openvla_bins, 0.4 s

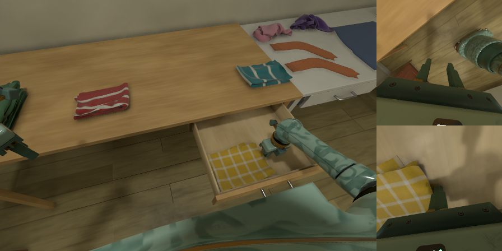R 361 131 758, 1 56 83, 97 -21 13, 0. L -433 67 439, -1 56 83, 86 42 -28, 39. Base. Head -15 56. Camera 1394, 0 -56 -83

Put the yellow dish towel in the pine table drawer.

124 118 135 128 128 128 0 128 128 128 128 128 128 91 128 128 128 128 128
